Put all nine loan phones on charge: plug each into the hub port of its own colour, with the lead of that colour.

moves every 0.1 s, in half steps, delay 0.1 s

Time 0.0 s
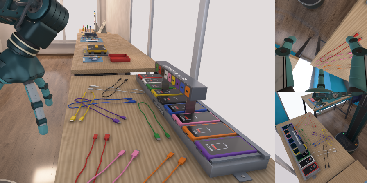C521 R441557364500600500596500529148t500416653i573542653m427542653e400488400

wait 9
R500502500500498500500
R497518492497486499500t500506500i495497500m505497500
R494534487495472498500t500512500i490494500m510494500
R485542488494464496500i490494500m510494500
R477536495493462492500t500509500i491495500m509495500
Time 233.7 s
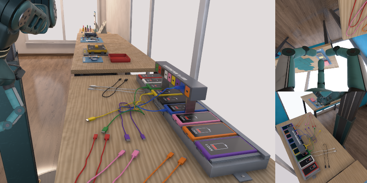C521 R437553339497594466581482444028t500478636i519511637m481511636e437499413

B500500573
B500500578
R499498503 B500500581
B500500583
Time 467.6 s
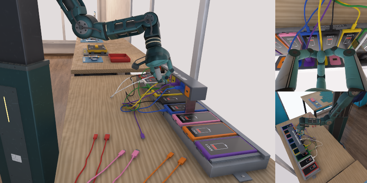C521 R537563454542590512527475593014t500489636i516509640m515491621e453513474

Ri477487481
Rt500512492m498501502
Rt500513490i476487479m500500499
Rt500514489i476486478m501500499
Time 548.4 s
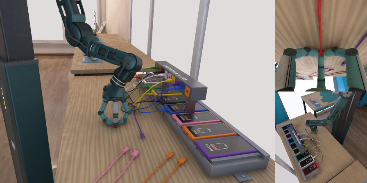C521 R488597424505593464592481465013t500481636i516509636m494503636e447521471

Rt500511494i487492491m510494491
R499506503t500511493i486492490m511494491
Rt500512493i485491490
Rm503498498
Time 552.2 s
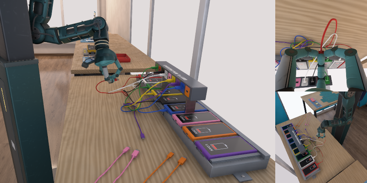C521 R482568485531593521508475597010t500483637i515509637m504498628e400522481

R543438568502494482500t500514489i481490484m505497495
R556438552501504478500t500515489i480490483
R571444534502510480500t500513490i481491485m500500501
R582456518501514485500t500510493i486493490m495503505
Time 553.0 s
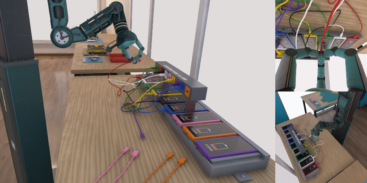C521 R512551495549586516515474595008t500483637i515509637m501499631e429525486

R577490490499512503500t500509494i487494491m502499498
R570496499498508507500t500508495i488495492m501499499
R560502507497504510500t500507495i489496493m501500500
R552504509497502510500i489496493m499501501
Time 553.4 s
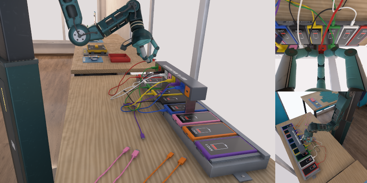C521 R527550494546588512522476594008t500483637i515509637m502499630e446522490

R541504509497500510500i489496493
R534504507498500507500i489496493
R518502504499500504500i489496493
R507500502i489496493
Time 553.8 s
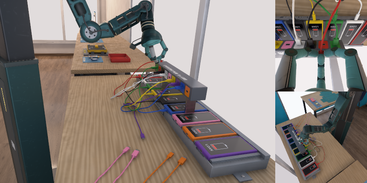C521 R534551495541591510524478595007t500483637i515509637m501499631e455519492

Ri489496493
Ri489496493
Ri489496493
Ri489496493
Ri489496493
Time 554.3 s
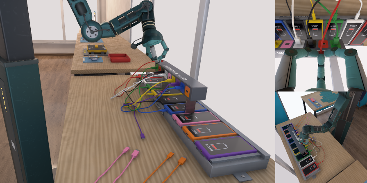C521 R534551495541591510524478595007t500483637i515509637m501499631e455519492

Ri489496493
R500502500499500503500t500506496i490497494m499501501
R504506501499500509500t500504497i492498495m497502502
R510510503498502513500t500503498i494499497m496502503
R511512502500502513500i494499497
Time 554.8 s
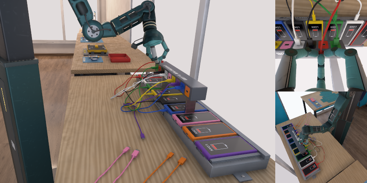C521 R535552496536593510525480595007t500483637i515509637m499500631e458517492

R510512503499500509500i494499497
R506508500t500502498i495500497m498501502
R503508501t500502499i496500498
R500508500i496500498
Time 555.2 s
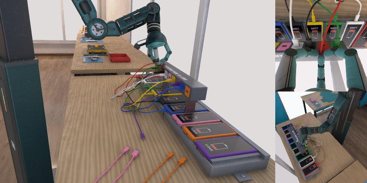C521 R536554496533594509526482595008t500483637i515509637m498501633e461516493

R498508501i496500498m498501501
R500512500i497500498m498501502
R500514500502500499500i497500499
R500516500501500497500t500501499i497500499m497501503
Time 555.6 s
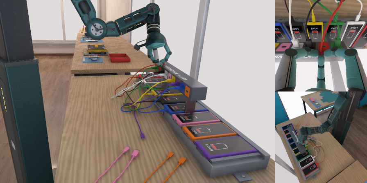C521 R536555496534594509526481595009t500483637i515509636m498501631e460516493

R501518502i497500499m497502504
R503520501500500500500i497500499
R503520501500500500500i498500499
Ri498500500m497502507
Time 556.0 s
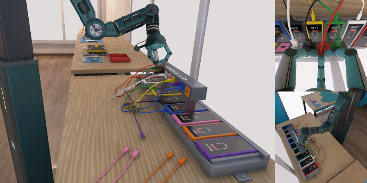C521 R537555496536593509526481595008t500483636i515509636m498501629e460517493

Ri498500499
R503518501i498500499
Ri498500499
Rt500501500i499499500
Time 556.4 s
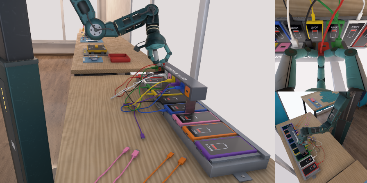C521 R537555496536593509526481595008t500483636i515509636m498501629e460517493

hold
Rt500502500i498499499m497501506
R500520500t500504498i495497497m500500504
Rt500507497i491495495m503498503
Rt500507496i491495494m504498502
Ri491495494
R500518500
R500514500t500506497m499500505
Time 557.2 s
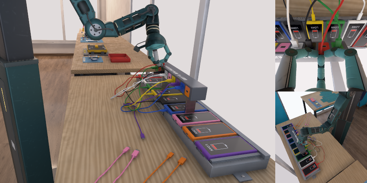C521 R537555496536593509526481595007t500484635i514508635m502499626e459517493

R500510500
R500502500502500499500
R498496501
R498490501501500497500
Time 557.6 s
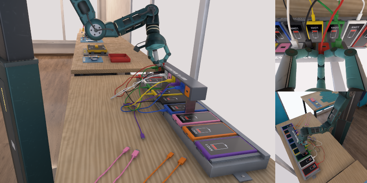C521 R537555496536593510526480595007t500484635i514508636m503498626e459517492

R494486500501500496500i492495494m496503506
R491486499501500496500t500505497i493495495m494503507
R493490498i493495495
Ri493495495
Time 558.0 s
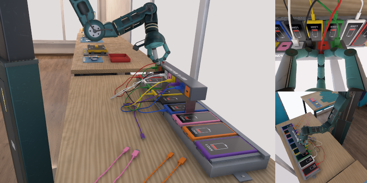C521 R536553496538592511525479594007t500484636i514508636m502499628e457518492

Ri493494494m497502505
Ri493494494
Ri493494494
Rt500507496i492494494m499501504
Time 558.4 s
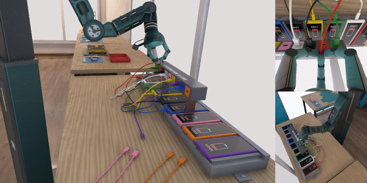C521 R536552496538592511525479594006t500484637i515508637m501499629e457518492

Ri492494494
Ri492493494
R494502500499500498500t500511492i487490489m503498500
R482504498501498496500t500516487i480487481m509495494
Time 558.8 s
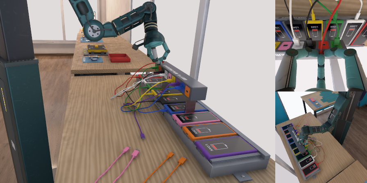C521 R535552496538592511525479594007t500484637i515508637m502499629e457518492

R473504497500496494500t500518485i477485477m511494491
R471502497499496492500t500518486i477485478m509495495
R472504499501498491500t500516489i479486482m504498498
R474510498502500493500t500512493i483488487m497502505
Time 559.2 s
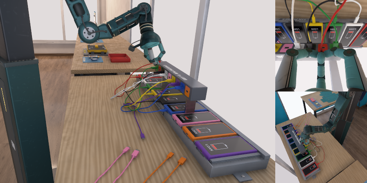C521 R530553495542590511522478595012t500486635i514508636m512493622e449521490

R481516500501500496500t500511493i484489487
R486520503i484489487
R492520503i484489487
R496520501t500514490i481487483m501499498
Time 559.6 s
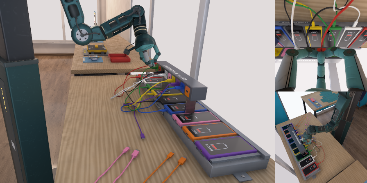C521 R526556495545589512521477595011t500486636i514508636m509495625e444523489

R500520500499500503500t500516488i478486480m504498496
R503520501499500504500t500517487i477485478m505497495
R503514501t500514490i481487483m500500501
Rt500511493i484489487m495503505
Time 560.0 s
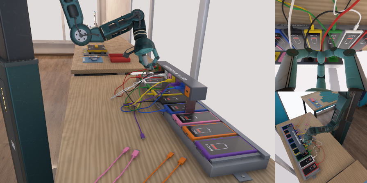C521 R527561496543589512522477595013t500486636i514508636m513493622e444522489

R500502500498500501500i484489487
Ri484489487
Rt500513491i482488485m500500499
R502506499499500503500t500516488i478486480m505497495
